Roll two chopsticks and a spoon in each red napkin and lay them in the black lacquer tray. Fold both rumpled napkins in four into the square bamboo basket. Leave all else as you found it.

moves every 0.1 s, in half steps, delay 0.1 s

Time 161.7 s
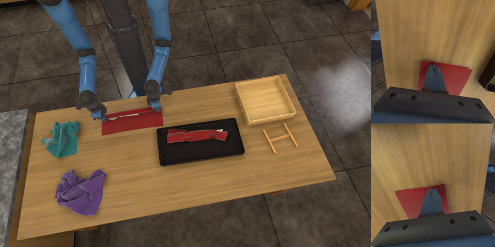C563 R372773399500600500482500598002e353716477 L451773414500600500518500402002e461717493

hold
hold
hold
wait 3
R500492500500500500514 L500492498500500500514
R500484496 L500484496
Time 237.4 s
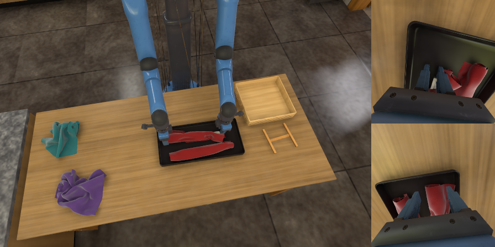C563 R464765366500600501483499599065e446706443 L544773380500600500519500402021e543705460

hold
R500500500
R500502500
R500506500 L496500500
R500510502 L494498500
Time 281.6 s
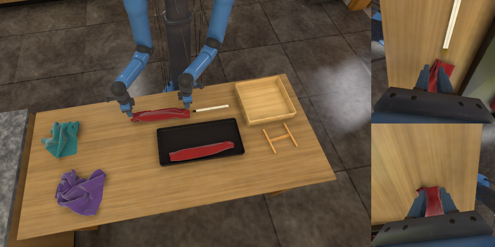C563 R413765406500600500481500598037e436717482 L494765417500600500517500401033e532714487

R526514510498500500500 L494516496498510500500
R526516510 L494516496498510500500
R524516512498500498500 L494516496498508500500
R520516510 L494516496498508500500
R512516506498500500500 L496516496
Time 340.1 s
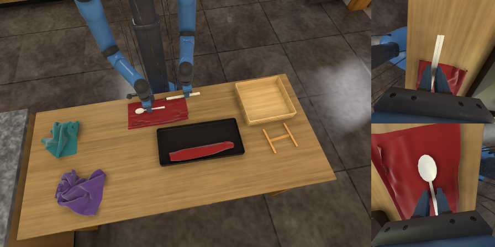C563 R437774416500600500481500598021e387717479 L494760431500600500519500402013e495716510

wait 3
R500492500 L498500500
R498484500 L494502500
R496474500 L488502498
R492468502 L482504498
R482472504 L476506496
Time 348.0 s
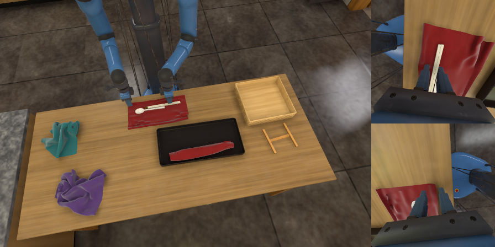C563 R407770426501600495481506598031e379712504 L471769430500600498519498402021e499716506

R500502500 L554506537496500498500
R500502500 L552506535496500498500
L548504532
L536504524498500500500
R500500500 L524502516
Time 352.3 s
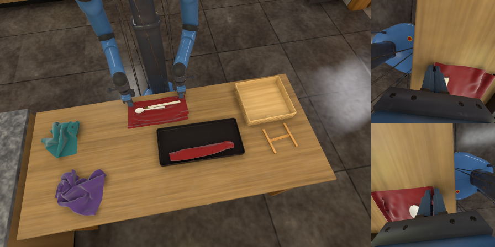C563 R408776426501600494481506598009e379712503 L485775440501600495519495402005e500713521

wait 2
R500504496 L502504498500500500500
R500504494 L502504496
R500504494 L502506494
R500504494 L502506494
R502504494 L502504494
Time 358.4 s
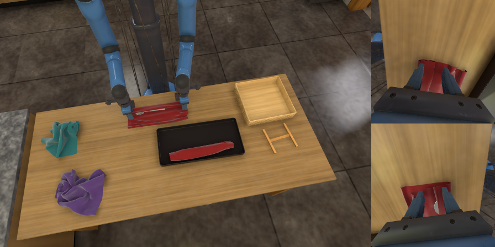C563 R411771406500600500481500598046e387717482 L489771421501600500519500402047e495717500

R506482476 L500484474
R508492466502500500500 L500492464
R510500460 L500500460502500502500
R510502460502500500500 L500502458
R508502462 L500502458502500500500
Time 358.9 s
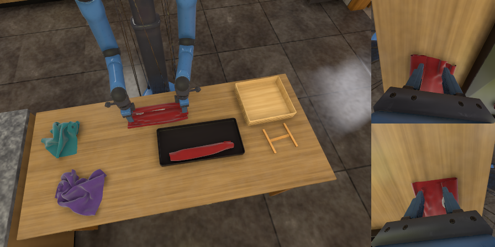C563 R413769398500600501481499598046e390717472 L489768413500600501519501402047e495717490

R508502466 L500502462
R508502474500500500500 L500502472
R504500482 L500500482
hold
hold
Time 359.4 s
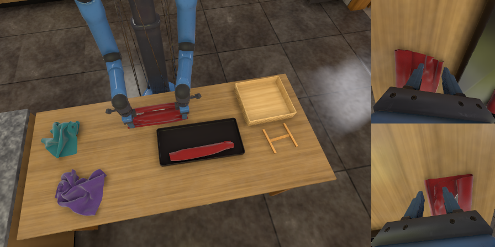C563 R415769391500600502481498598046e392716466 L490769405500600502519502402047e494716483

hold
R502500500
L500500500
R500502500 L500502498
R500504500 L502506498
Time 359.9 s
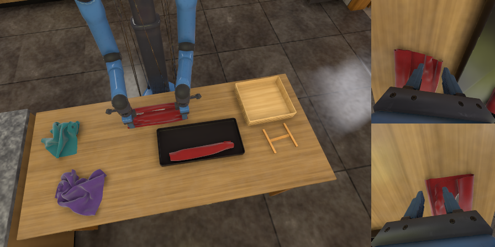C563 R415769391500600502481498598046e392716466 L490769405500600501519501402047e494716483

R500510502 L502510498
R500514502 L502514498
R500516500 L502516498
R500516500 L500516500
R500516500 L500516500
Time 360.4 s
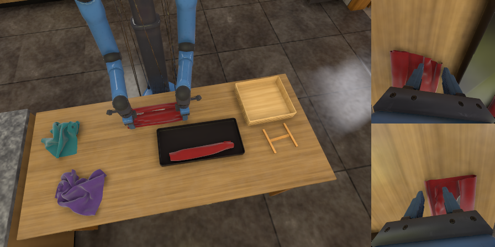C563 R415773391500600502481498598046e392716466 L490773404500600502519502402047e494716483

R500516500 L500516500
R500512500 L500512500
R500508500 L500506500
L500504500
hold
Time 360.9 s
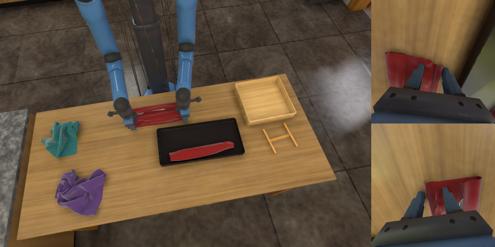C563 R415776391500600502481498598047e392716466 L490775404500600502519501402047e494716483

hold
R500502500500500500497 L500504500500500500497
R500502502 L500504502
hold
L500504502500500500497
hold
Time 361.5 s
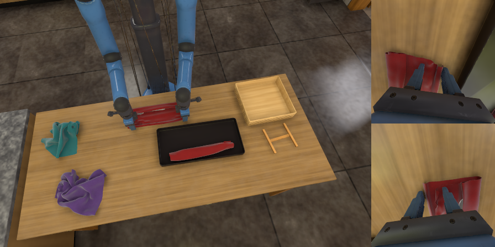C563 R415776391499600502481498598043e392716466 L490775404500600502519502402041e494716483

R500502500500500500497 L500504500500500500497
hold
R500502500500500500497 L500504500498500500497
hold
R502502498500500500497 L500504498500500500497
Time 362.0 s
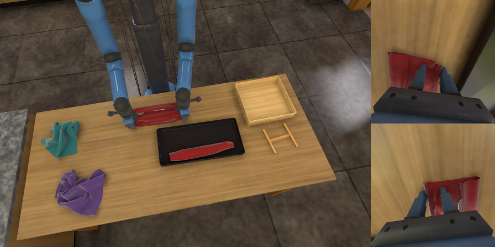C563 R415776391499600502481498598037e392716466 L490775404500600502519502402035e494716483

hold
R500502498500500500497 L500504498500500500497
hold
R500502500500500500497 L500504500498500502497
hold
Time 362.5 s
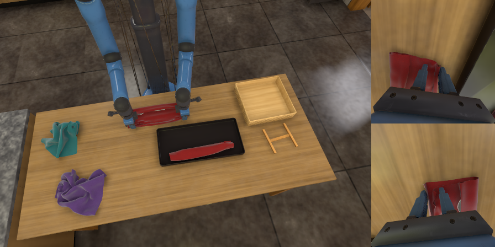C563 R415776391499600502481498598032e392716466 L490775404500600502519502402030e494716483

R500502498500500498497 L500504500500500500497
hold
R500504498498500500497 L500504498500500500497
hold
R500504500500500500497 L500504498498500500497
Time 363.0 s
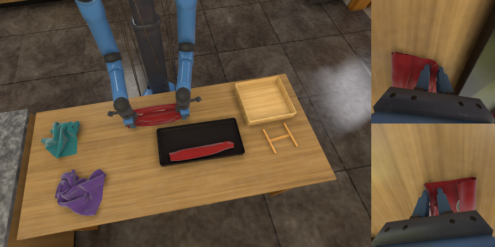C563 R415776391500600502481498598023e392716466 L490775404500600502519502402021e494716483

hold
R500504498500500500497 L500504500500500500497
hold
R500504498500500500497 L500504500500500500497
hold
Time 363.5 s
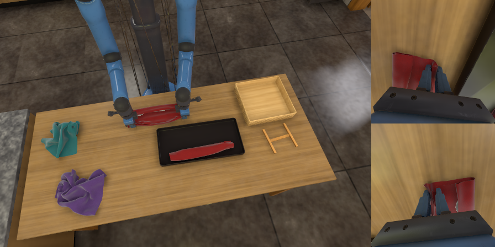C563 R415776391499600502481498598014e392716466 L490775404500600502519502402013e494716483

R500504498500500500497 L500504498500500500497
hold
R500504498500500500497
hold
R500504500498500498497
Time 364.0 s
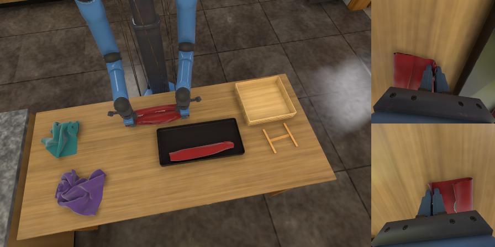C563 R415776391499600502481497598008e392716466 L490775404500600502519502402011e494716483

hold
R500504500500500500500
R500504502 L500504502
R500504504 L500504504
R500504506 L500504506
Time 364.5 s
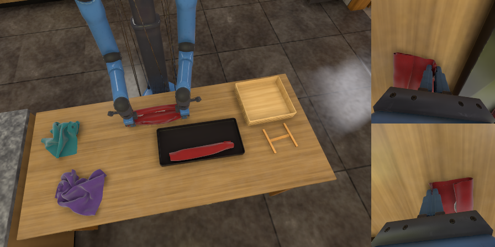C563 R415776391499600502481498598003e392716466 L490775404500600502519502402011e494716483

R498504508 L500504508
R498504510 L500504508
R498504510 L498504508
R498504508 L498504510
R498504508 L500504510
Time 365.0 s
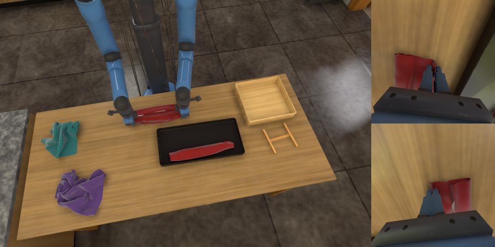C563 R415776392499600501481499598003e392716468 L490775406500600501519501402011e494716484

R498504508 L500504508
R498504508 L500504508
R498504508 L498504508
R500504510 L498504508
R500504508 L500504508
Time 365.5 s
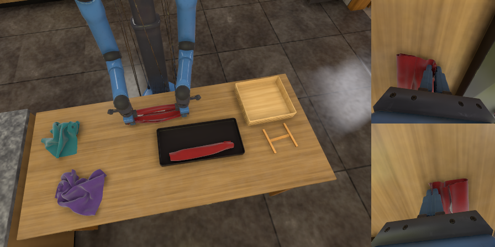C563 R415776394499600501481499598003e391717470 L489775407500600501519501402011e494716486

R498504506 L500504506
L500504504
L500504504
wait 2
R500504504502500500497 L500504502500500500497
hold
L500504502502500500506
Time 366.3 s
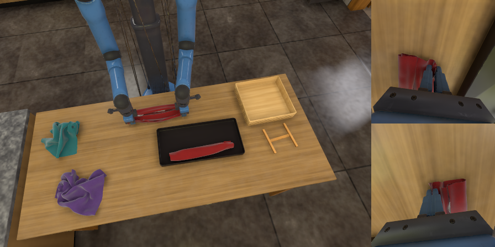C563 R414776395499600502481498598003e391717470 L489775408500600501519501402011e495716487

R500504502500500500506
L500504502500500502506
hold
hold
hold
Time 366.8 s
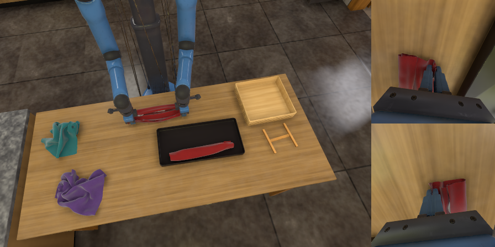C563 R414776395499600502481498598003e391717470 L489775408500600501519501402010e495716487

hold
R498500502 L500500502
R498496502 L500496504500500500500
R498486500 L502488504
R498478502498500500500 L502480506498500500500
R498476504496500500500 L502478508496500500500
R498480506496500498500 L500478510496500498500
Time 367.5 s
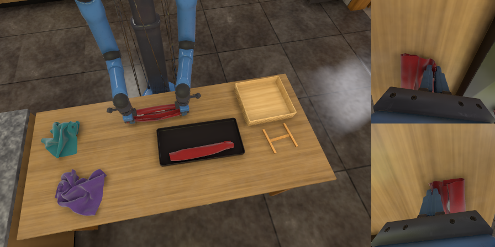C563 R414772395500600501481499598003e391717472 L489772409500600500519500402010e495717489

R498482510494500498500 L498482512494500498500
R496486516492500498500 L498486516492500498500
R496488518490500498500 L498488518490500498500
R496488520490500498500 L496488520490500498500
R496490520490500500500 L496490520490500498500
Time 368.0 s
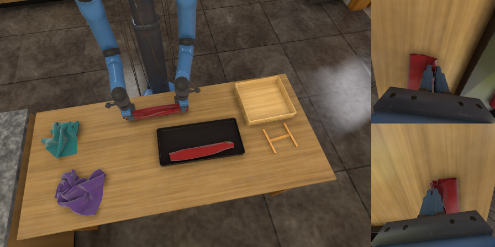C563 R413768399502600494481507598003e388717480 L489768413502600493519493402010e495717498

R498490520488500498500 L496490520490500498500
R498494520488500498500 L496494520490500498500
R496498522488500498500 L496498520488500498500
R496500522488500498500 L496502520488500498500
R496502522488500498500 L496502522488500498500
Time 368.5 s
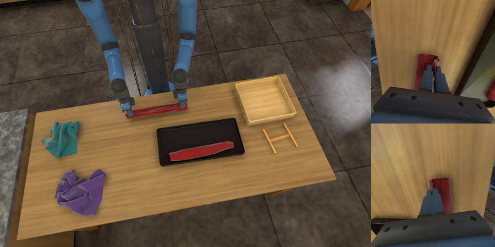C563 R412766405503598483481517597003e384715491 L488766419504598483519482403010e497716509

R496504522488500498500 L496502522488500498500
R496504522488500498500 L498504522488500498500
R496504520486500498500 L496506522486500498500
R496506520486500498500 L496506520486500498500
R496506520486500496500 L496506520486500498500
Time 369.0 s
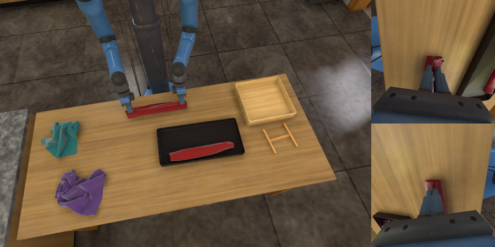C563 R411767410505596471481529594003e379712503 L487768425506596471518471406010e501713521

R496508518486500496500 L496508520486500498500
R496510518486500498500 L498510520486500498500
R498510520488500498500 L498510518488500498500
R496510520492500498500 L496510518492500500500
R496510518 L496510518496500500500
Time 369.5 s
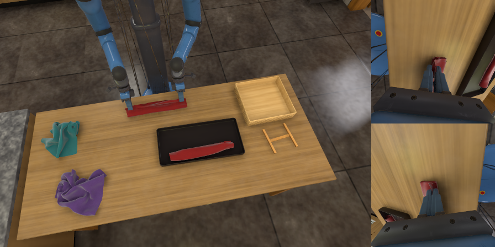C563 R410770416508591460483541590003e373707512 L486770430508591460518459410010e506710530

R498508514498500500500 L498508514
R498506510 L500506510
hold
hold
hold
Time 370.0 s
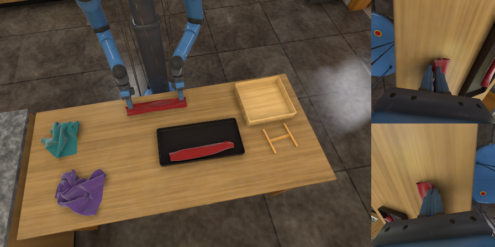C563 R409771418508591459483542589003e372706514 L485771433508591459518458411010e508709531

hold
R500500500500500500520 L500500500500500500516
hold
hold
hold
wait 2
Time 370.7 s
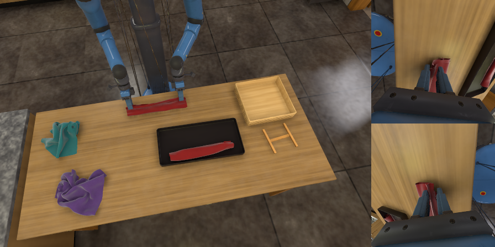C563 R409771418508591459483542589023e372706514 L485771433508591459518458411026e508709531

hold
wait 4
R500500502502500500500 L498500502502500500500
R500500506508500502500 L498500506506500500500
R498500510514500502500 L498500512514500502500
R498500514520500504500 L498500514520500504500
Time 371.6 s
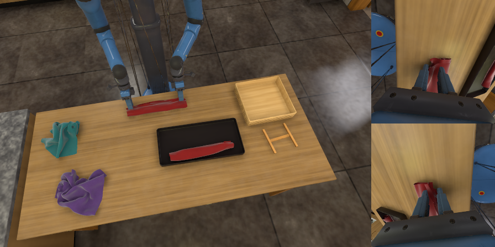C563 R409772419507593463482538591023e373707513 L485772434508592462518461410026e507709530

R496500516522500504500 L496500516522500504500
R496502516524500504500 L496502520524500504500
R496504520524500504500 L496504522524500504500
R496504524524500504500 L496506526524500504500
R496506528522500504500 L496506528522500504500
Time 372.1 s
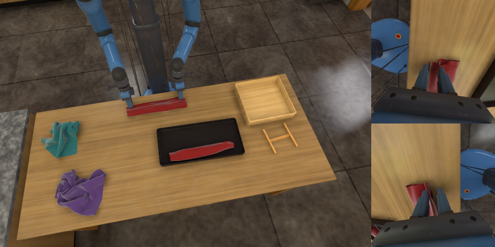C563 R408772424503598483481517597023e376710508 L484772439504598483519482403026e503712526

R496506528518500504500 L494504528518500504500
R496504528512500502500 L494504526512500502500
R494502526508500502500 L496502526508500502500
R496496522506500502500 L496496524506500502500
R498488516506500500500 L498488518506500500500
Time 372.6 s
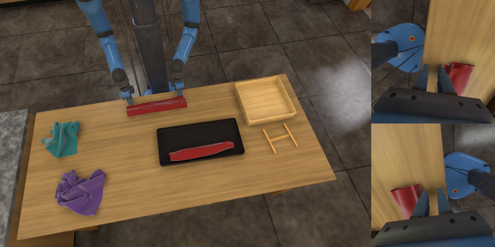C563 R407773431500600496481504598023e376710508 L483773446501600495519495402026e503711526

R498480506506500500500 L500480506506500500500
R500476494506500502500 L502476492506500502500
R502482476 L506480476
R504488462502500500500 L510488464
R506494454 L512494454
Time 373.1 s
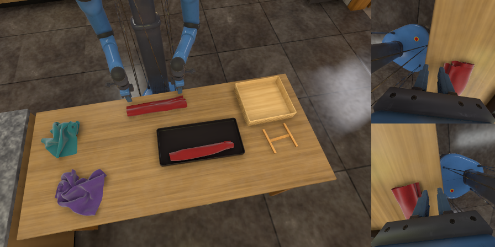C563 R407768430500600500481500598023e379712503 L483768445500600499519499402026e501713522

R506496452 L512496452
R506496452 L512496454
R504496456 L510496458
R504498466 L508498468
R502498478 L506498480
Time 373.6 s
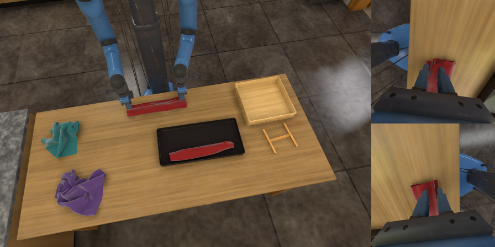C563 R408767417500600501481499598023e384715492 L486767432500600500519500402026e497716511

L504498490
hold
hold
hold
hold
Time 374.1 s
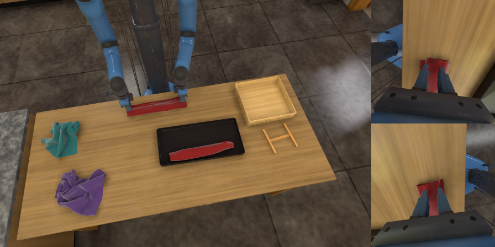C563 R409767415500600500481500598023e384715491 L487767430500600500519500402026e497716510

hold
L498500500
hold
hold
L500500500
hold
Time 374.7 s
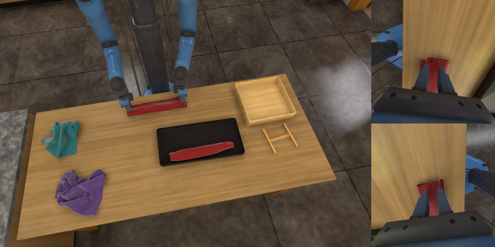C563 R409767415500600500481500598023e384715491 L487767430500600500519500402026e497716510

hold
R500500498500500500540 L500500498502500500540
R500500494500500500540 L502502498
R500502492500500500540 L504502494500500500500
R502502490500500500540 L506502492
R502504488500500500529 L506504490
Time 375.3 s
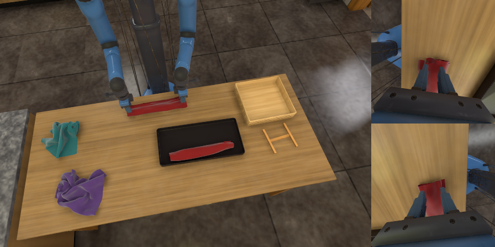C563 R409768414500600500481500598052e385716489 L488768429500600500519500402041e496716508

R500504486 L508504490
R498504488 L508504490
R500504488 L506504490
R500506490 L504506492
R500510492 L504510494
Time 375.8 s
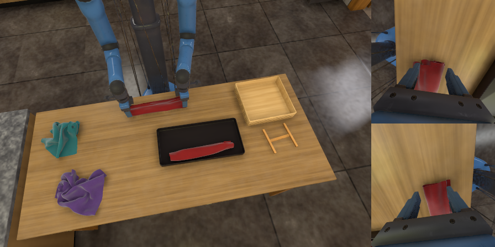C563 R409769411500600501481499598066e386716487 L489769427500600500519500402066e496716506

R500516496 L502514496
R500520498 L502518500
R500520500 L500520502
R500518500 L500518500
R500514502 L500514500
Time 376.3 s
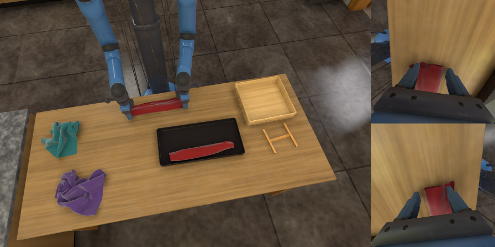C563 R409774410500600501481499598066e386716486 L490774426500600500519500402066e496716506

R500510500 L500510500
hold
L500500500
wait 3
R500500500498500500497 L500500500500500500497
hold
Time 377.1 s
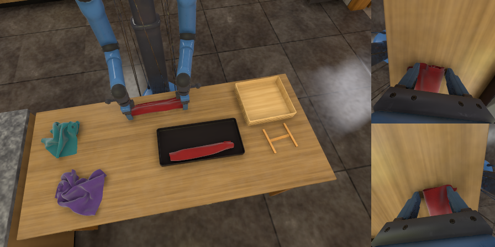C563 R409775410500600500481500598066e386716486 L490775426500600500519500402066e496716506

L500500500500500500496
R500502500500500500496
R500502500500500500497
R500500500 L500500500500500500497
R500500500500500500497
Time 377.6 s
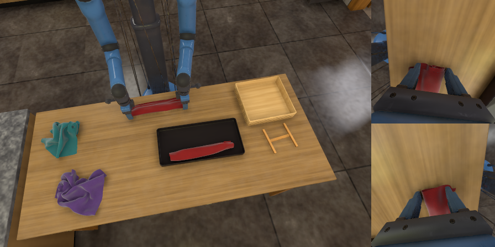C563 R409775410500600500481500598060e386716486 L490775426500600500519501402059e496716506

L500500500500500500497
R500500500500500500497
L500500500500500500497
R500500498500500500497
L500500500500500500497
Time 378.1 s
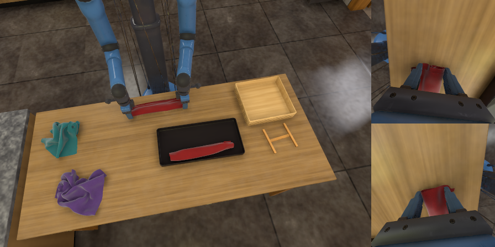C563 R409775410500600500481500598051e386716486 L490775426500600501519501402053e496716506

R500500500500500500497
L500500498500500500497
R500500500500500500497
L500500500500500500497
R500500500498500500497
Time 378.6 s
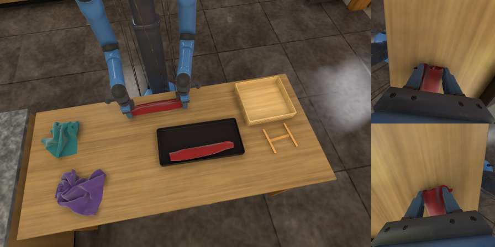C563 R409775410500600501481499598045e386716486 L490775426500600501519501402044e496716505

L500500500500500500497
R500500500500500500497
L500500500500500500497
R500502500500500500497
L500500500500500500497
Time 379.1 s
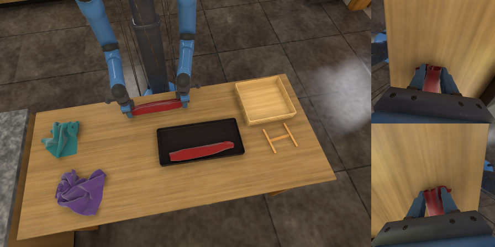C563 R409775410500600500481500598037e386716486 L490775426500600501519501402038e496716505

R500500500500500500497
L500500500498500498497
R500500500500500500497
L500500500500500500497
R500502500500500500497
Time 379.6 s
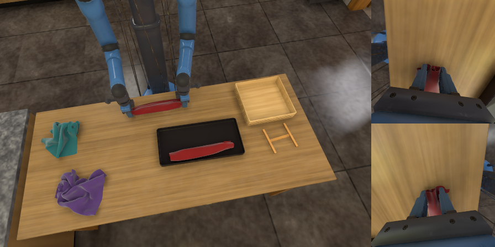C563 R409775410500600500481500598031e386716486 L490775426500600500519500402029e496716506

L500502500500500500497
R500500500500500500497
L500500500500500500497
R500502498500500500497
L500500500500500500497
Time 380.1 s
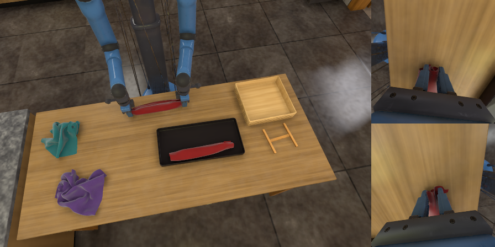C563 R409775410500600500481500598022e386716486 L490775426500600500519500402023e496716506

R500500500500500500497
L500500500500500500497
R500502500498500500497
L500502500500500500497
R500502500500500500497
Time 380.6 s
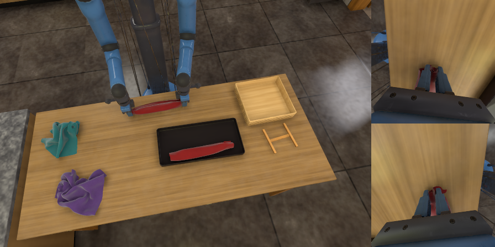C563 R409775410500600500481500598017e386716486 L490775426500600500519500402015e496716506

L500500500500500500497
R500502498500500500497
L500502498500500500497
hold
hold
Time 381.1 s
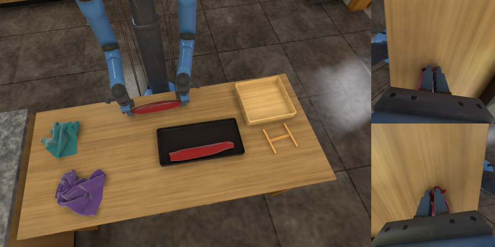C563 R409775410500600500481500598013e386716486 L490775426500600500519500402010e496716506

hold
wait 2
R498500500500500500497 L502498500500500500497
R500496500 L502494500
R500488500 L500488498
R500482500 L500482498
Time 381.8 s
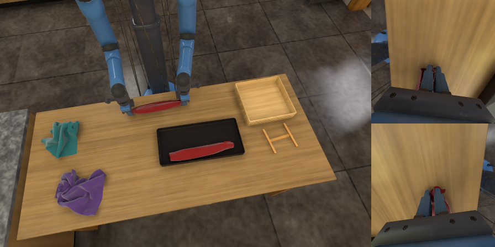C563 R409774410500600500481500598011e386716486 L490774426500600500519500402009e496716506

R500478500500500500497 L500478500
R500476500 L500478502
R500476498498500500500 L500478500
R500478496 L500478498
R500480494496500500500 L502478492496500498500
